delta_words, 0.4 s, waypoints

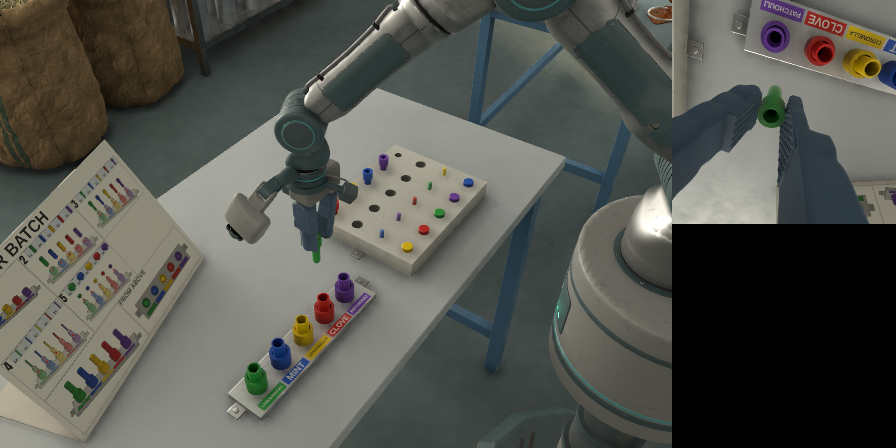R -70 783 790, -1 100 -1, -62 -2 -79, 20. Base. Camera 929, -2 68 73, 100 4 0

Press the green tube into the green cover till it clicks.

R left 63 near 134 tipaway 0 close 11 B500500500
